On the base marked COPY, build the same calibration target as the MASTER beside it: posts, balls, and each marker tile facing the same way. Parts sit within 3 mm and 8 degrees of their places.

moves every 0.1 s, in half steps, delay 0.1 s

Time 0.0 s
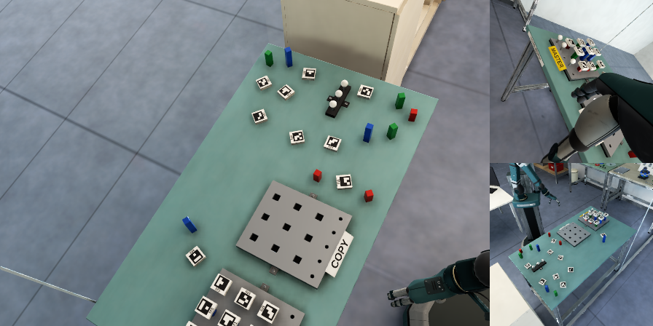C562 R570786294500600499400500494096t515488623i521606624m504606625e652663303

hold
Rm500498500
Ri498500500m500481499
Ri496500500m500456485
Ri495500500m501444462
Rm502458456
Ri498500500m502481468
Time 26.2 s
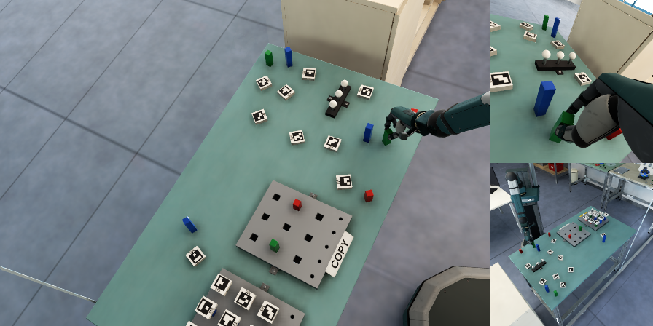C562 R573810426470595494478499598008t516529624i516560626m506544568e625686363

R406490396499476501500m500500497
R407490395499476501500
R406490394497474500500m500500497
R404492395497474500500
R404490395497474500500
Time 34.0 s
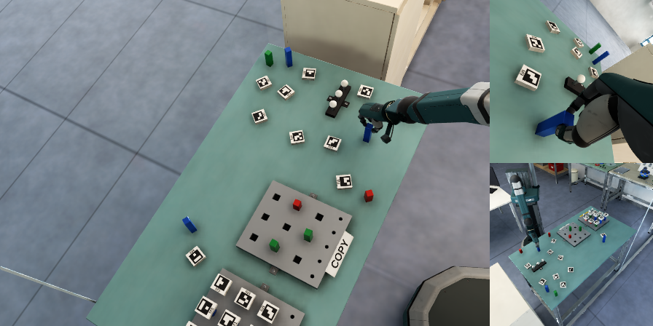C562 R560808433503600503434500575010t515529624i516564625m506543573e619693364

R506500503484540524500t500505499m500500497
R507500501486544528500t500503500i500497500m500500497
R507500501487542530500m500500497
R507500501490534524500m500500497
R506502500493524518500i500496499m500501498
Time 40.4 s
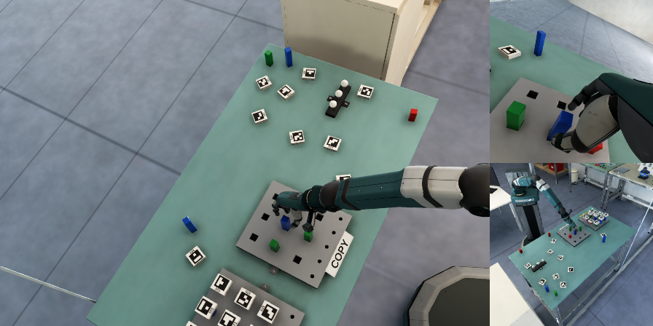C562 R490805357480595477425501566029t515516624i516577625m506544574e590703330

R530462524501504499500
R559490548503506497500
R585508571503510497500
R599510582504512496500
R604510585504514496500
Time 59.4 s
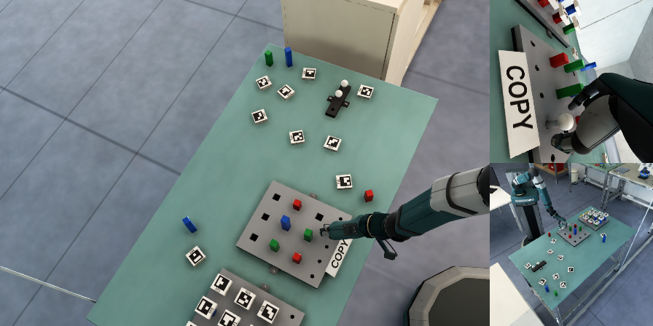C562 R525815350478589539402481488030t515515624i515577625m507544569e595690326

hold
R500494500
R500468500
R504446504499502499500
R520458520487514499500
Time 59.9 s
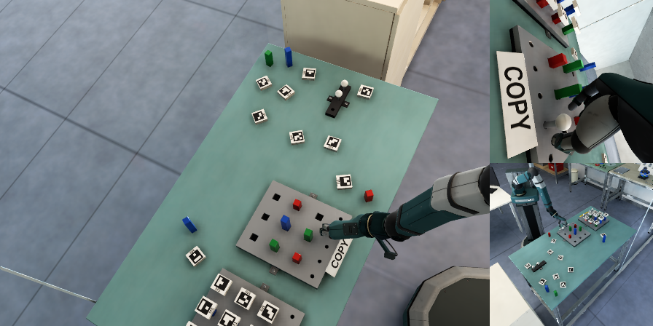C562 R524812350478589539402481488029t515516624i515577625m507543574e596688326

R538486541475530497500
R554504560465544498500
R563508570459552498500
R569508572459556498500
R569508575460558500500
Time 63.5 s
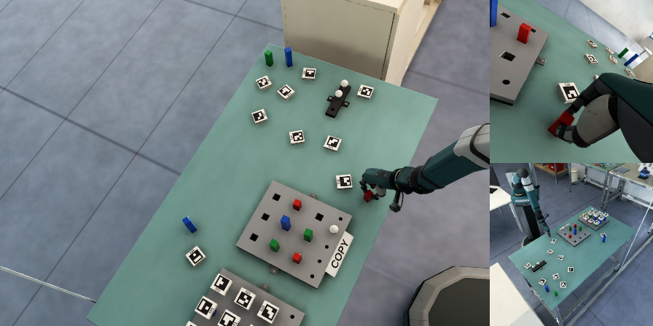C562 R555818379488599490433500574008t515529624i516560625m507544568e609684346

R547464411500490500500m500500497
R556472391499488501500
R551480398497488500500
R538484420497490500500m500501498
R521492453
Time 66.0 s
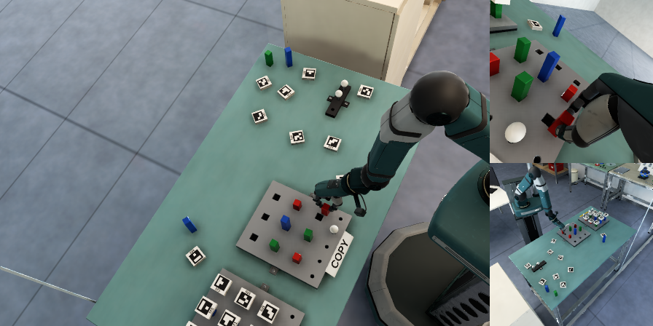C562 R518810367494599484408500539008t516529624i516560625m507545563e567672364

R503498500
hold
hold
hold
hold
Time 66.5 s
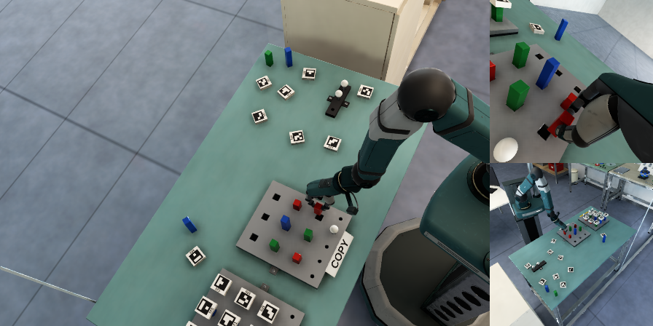C562 R515809367494599484407500536008t516529624i516560625m507545563e563672366

hold
hold
hold
hold
R503508489500498500500
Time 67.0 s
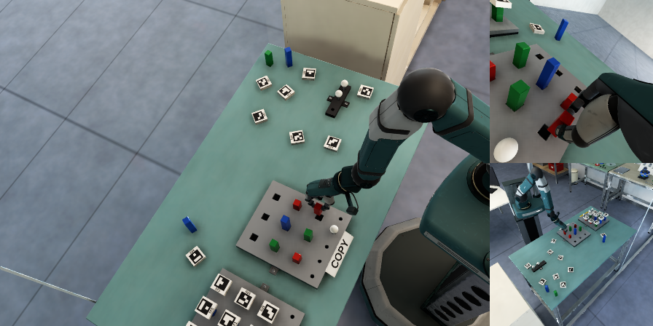C562 R514809367494599484407500536008t516529624i516560625m507545563e563672366

R506514480501494501500
R503514483
R501510493
R500508497
R501508499
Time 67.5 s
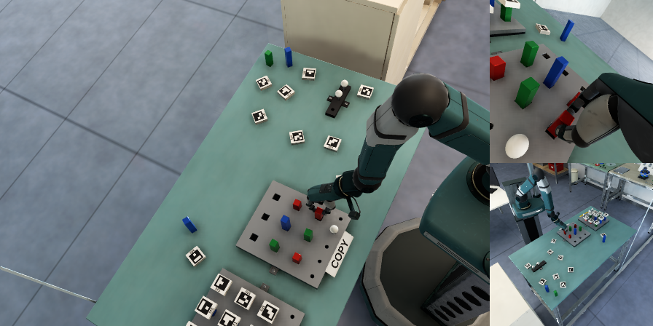C562 R515812365494599485406499533008t516529624i516560625m507545563e560674365

R500510500
R500514500
R500514500500500500500
R500514500
R500508500
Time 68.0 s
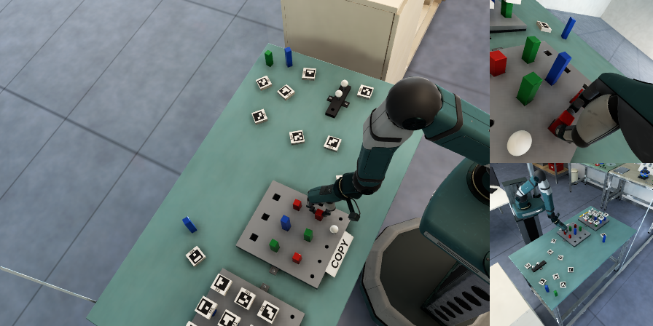C562 R515815365494599484406499533008t516529624i516560625m507545563e558677365

hold
hold
Rt501506499i500495499
Rt500502500i500498500
Rt500499500i500501500
R500500500t500497500i500503500
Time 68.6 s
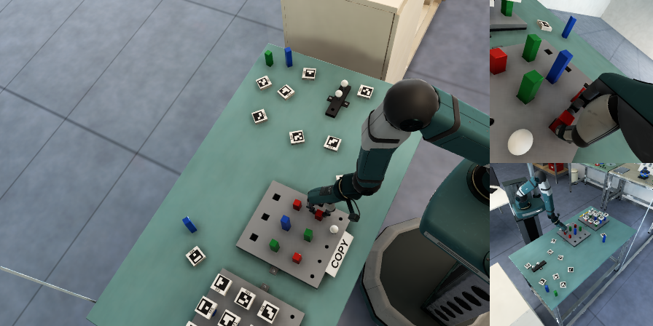C562 R515816365494599484406499533009t516529624i515561625m507545563e557677365

Rt500495500i500505500
Rt500486500i500516500m500499505
Rt500490500i500514500m500499504
Rm499500506
Rt499499500m499500506
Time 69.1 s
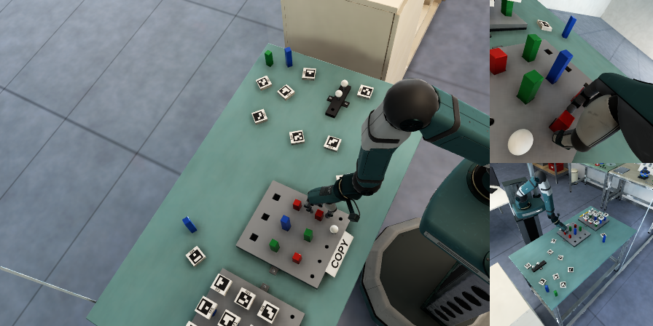C562 R515816365494599484406499533026t516518624i516574625m507544566e557677365

Rm500500506
Rm500500504
Rm500500502
R500496500m500500501
R500472500
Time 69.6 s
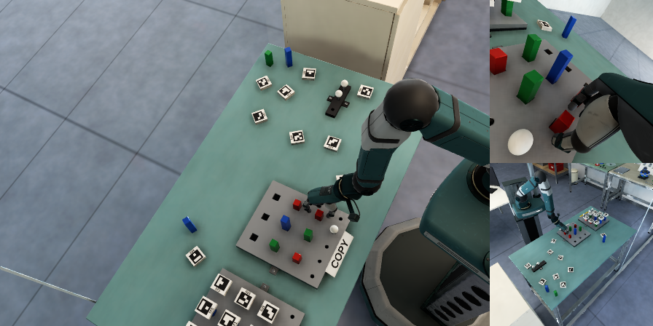C562 R515816365494599484406499533029t515517624i516577625m506544573e557677365

R503452506
R510460535503508500500
R517482571503516500500
R524498603503522497500
R528500622506526497500
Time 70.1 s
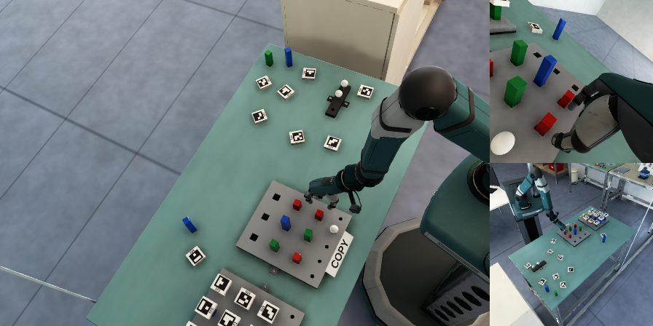C562 R517809371493599486408499538029t515517624i516577625m506544574e564671368

R532498632506528497500
R532498634506528497500
R531498636507526496500
R532500637507526496500
R533498639507526496500
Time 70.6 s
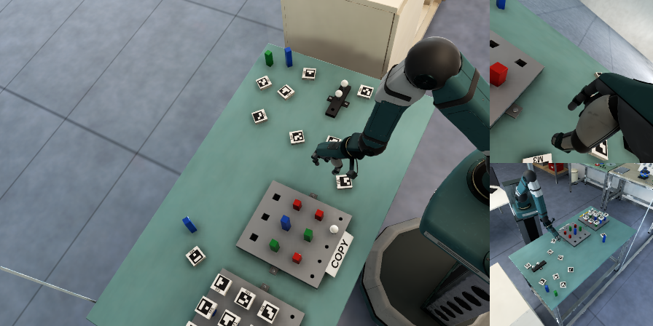C562 R524809403493599491419499559029t515517624i516577625m506544574e570671385

R535498637504524496500
R535498634506522494500
R535500634506520494500
R535500637504520496500
R535498637504518496500
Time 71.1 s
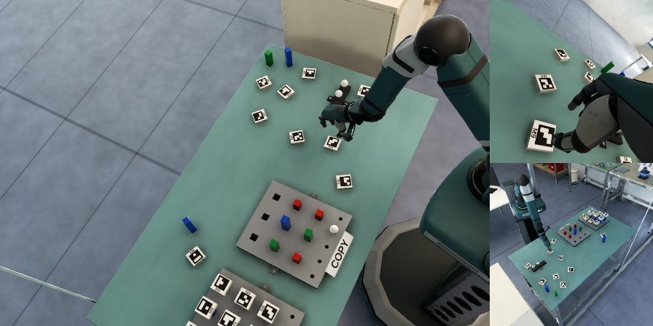C562 R531808436495600496433500574029t515517624i516577625m506544574e577673399

R535498634504516496500
R534498630504514496500
R529500612503512494500
R524500584
R515500547503504497500
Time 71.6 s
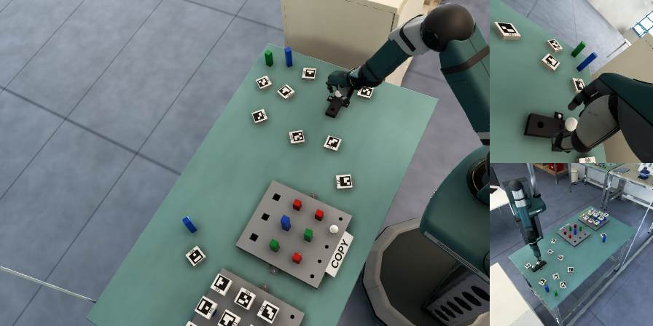C562 R539808468499600499444501583029t515517624i516577625m506544574e584679412

hold
R503500503
hold
R501502501t500505500i499496500
R501512501
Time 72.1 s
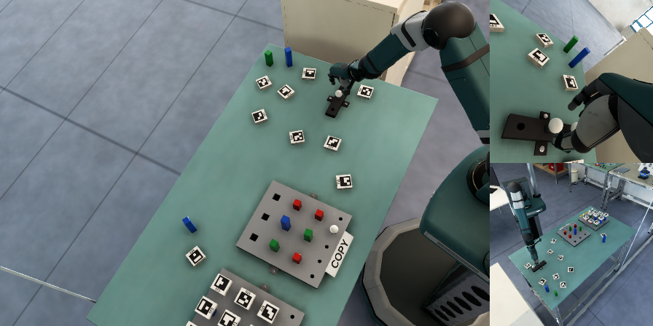C562 R540808474500600500445500583029t515517624i516577625m506544574e585680414

R500522500t500505500i500496500
R500528500501500501500t500504500i500495500
R500526500t500504500
R500522500t500504500i500496500
R499514501t500504500i500495500
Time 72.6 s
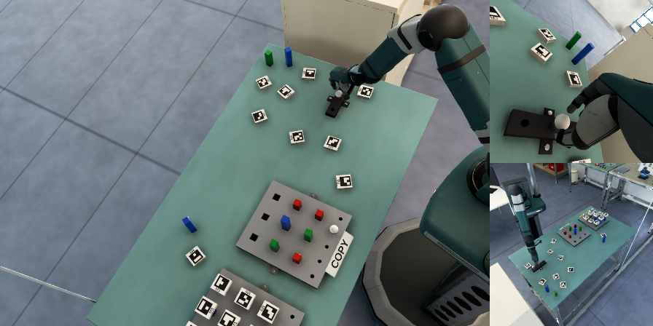C562 R540814474500600500445500584018t515524624i515570625m506544574e583684416

R500508500t500504500
Rt500504500i500495500
Rt500505500i500495500
Rt500505500i500495500
Rt500503499i500497499
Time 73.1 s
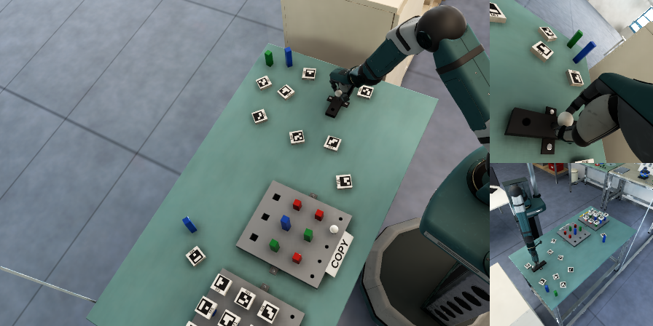C562 R540815474500600501445499584011t515528625i515565626m506544574e583686417

Rt500506498i501494498m500500498
Rt500507498i501493498m500500497
Rt500509498i501492498m500500497
R500494500m500500497
R500474500t501508498m500500497
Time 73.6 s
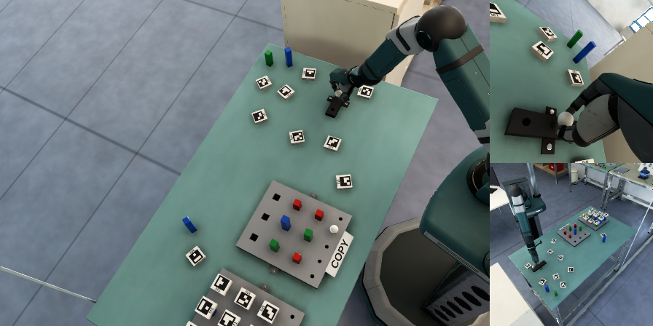C562 R540815474500600500445499584010t515529624i515564625m506544571e583686417

R499454496m500500497
R494460466500496500500
R488478431500490500500m500500497
R479490400500484500500
R475490381499480499500
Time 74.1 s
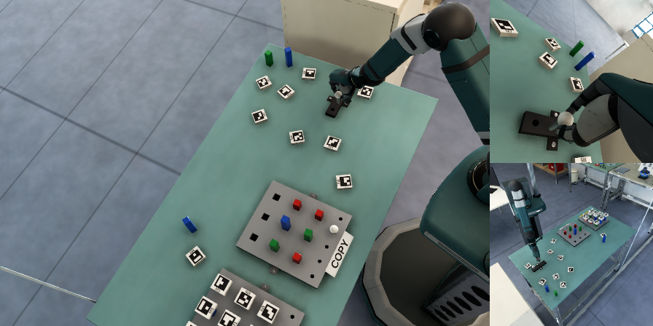C562 R539808465499600501441499581010t515529624i515564625m507544567e584679411

R475490373499478499500m500500497
R474490371500476500500
R472492370500474500500
R471492368497474500500
R471490368497472500500
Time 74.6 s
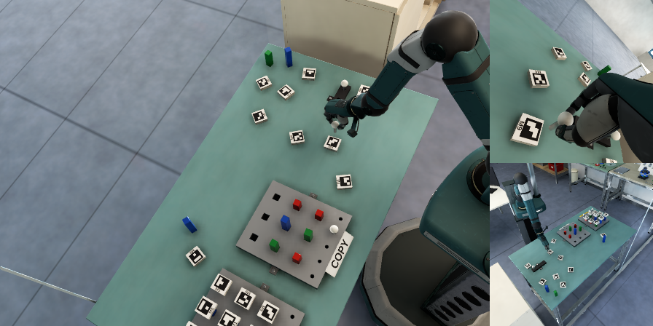C562 R533805434500600501426499567010t515529624i515564625m507544563e579671398

R471490368499470501500
R471490368500468500500
R471490368499468501500
R471490366497466500500
R471490366497464500500
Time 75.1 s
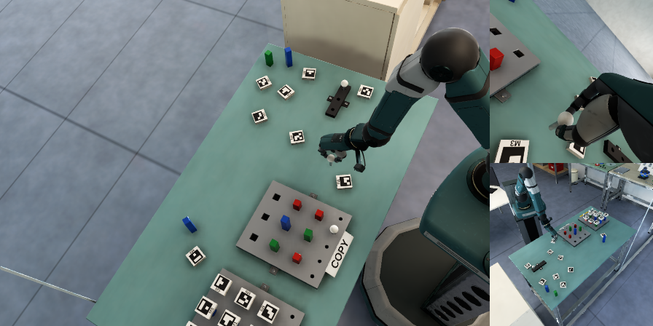C562 R527803402499600501410499545010t515529624i515564625m507544563e575666383

R472490364499464499500
R472492364499464501500
R472494364499464501500
R472498364497464500500
R472510364497464500500
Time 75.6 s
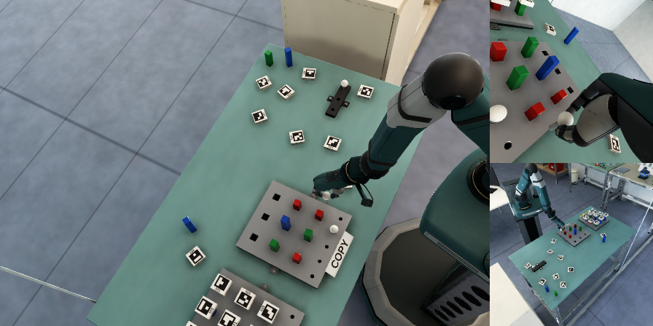C562 R520801369499600501401499514010t515529624i515564625m507544563e573663367

R474522366499464501500
R475528367499466501500
R476528371497468500500
R481524390499474499500
R485520417497482500500
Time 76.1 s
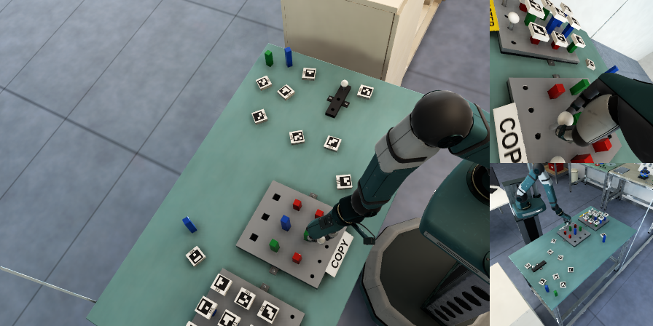C562 R514806338499600501401500485010t515529624i515564625m507544563e566668351

R492510449499490501500
R497504477
hold
hold
hold
R501500499500500500500
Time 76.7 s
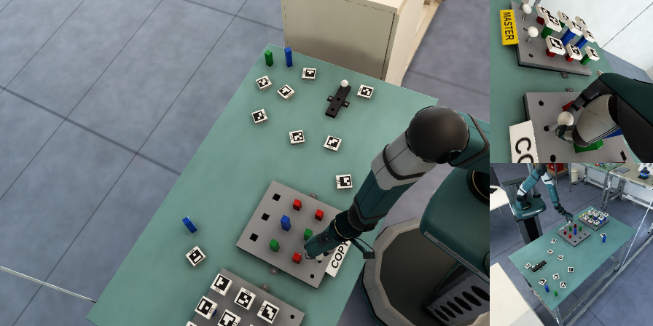C562 R512808329499600500402499478010t515529624i515564625m507544563e564671345

R501500499
R501500499
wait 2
R503504500497502503500
R503510500496504507500
R500514500
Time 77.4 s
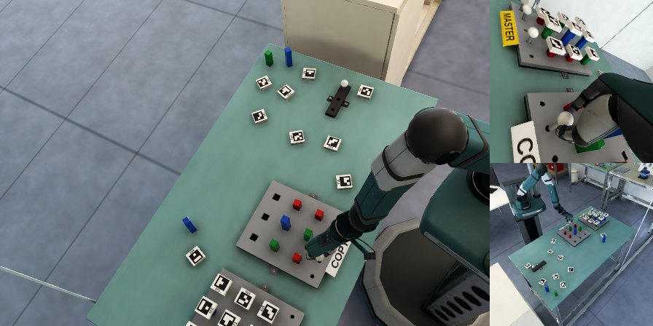C562 R513809329498600499402498479010t515529624i515564625m507544563e563672344

R500516500
R500514500
R501514501
R500514500
R500514500
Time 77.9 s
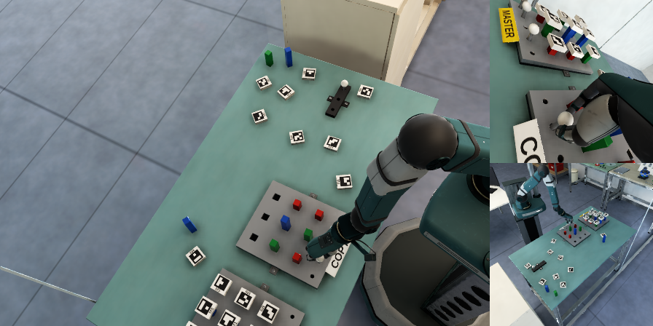C562 R513813329496600498402496480010t515529624i515564625m507544563e560675344

R500510500
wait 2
Rt500506499i501494499m500501499
Rt500502500i500498500m500501500
R500500500t500499500i500501500m500499500
Rt500497500i500503500m500499501
Rt500495500i500505500
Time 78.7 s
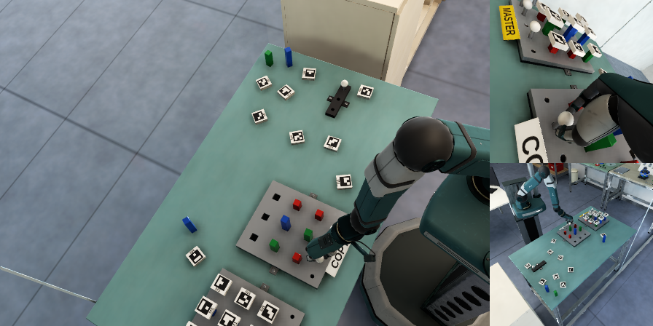C562 R513815329496600498402496480011t515529625i515565626m507545563e559677343

Rt500487500i500512500m500501504
Rt500489500i500510500m500500506
Rt500493500m500499507
Rm499500506
Rm499500505
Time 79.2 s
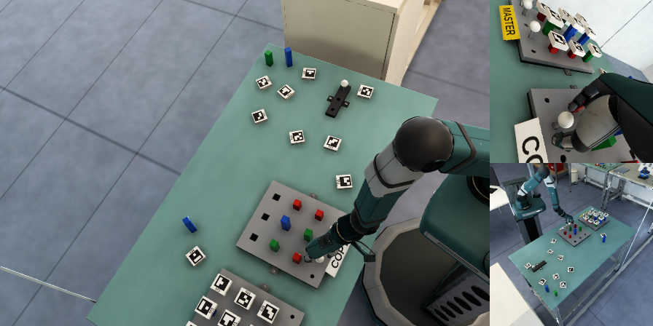C562 R513815329496600498402496480029t515517625i515577626m507544569e559677343

hold
hold
R501494501
R501472501
R503450506499502501500
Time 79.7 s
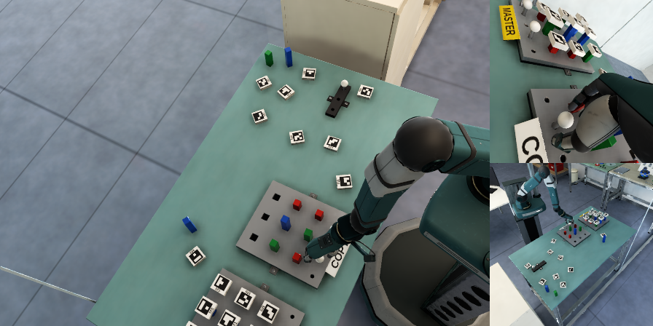C562 R513814329496600498402496480029t515516625i515578626m506543574e559676343

R508454537500510500500
R517470574500518500500
R522482608501526499500
R526486626501532499500
R528494636501536499500
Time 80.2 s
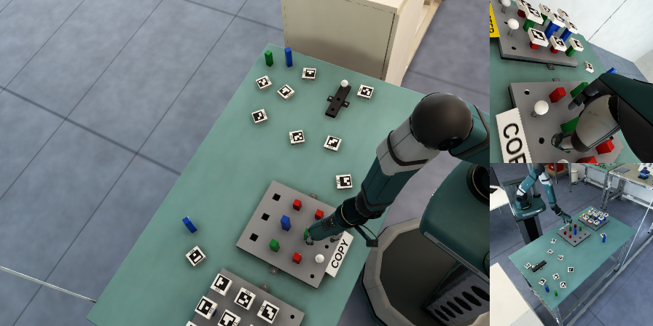C562 R516805342496600498400496491029t515516625i515578626m506544574e566668351

R529500640501538499500
R529504643501538499500
R529504643501538499500
R531504644501540499500
R532506643501538499500
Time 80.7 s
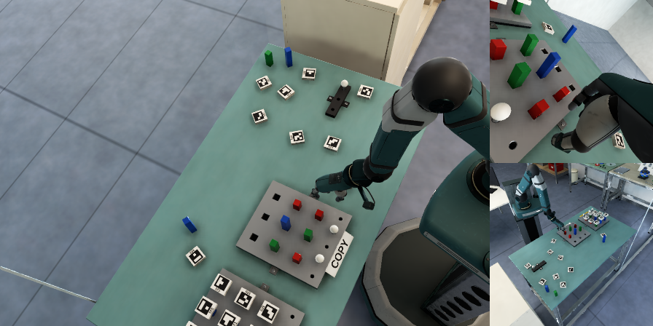C562 R523805376496600499403497524029t515516625i515578626m506544574e569666369

R532506646501538499500
R532504646501538499500
R535502646501536499500
R533504644501534499500
R533504644501532499500
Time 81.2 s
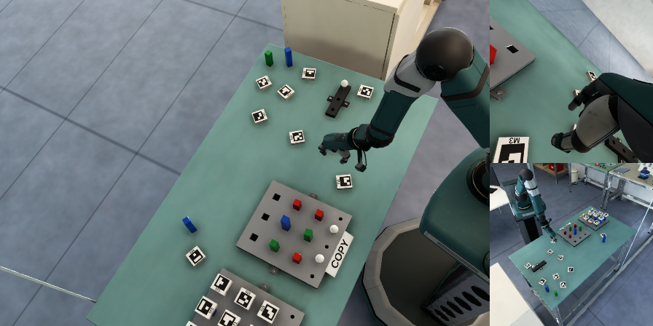C562 R530806410497600500416498554029t515516625i515578626m506544574e575668387

R533504644501532499500
R535502643501530499500
R535504643501528499500
R535504643501526499500
R533504642500524497500
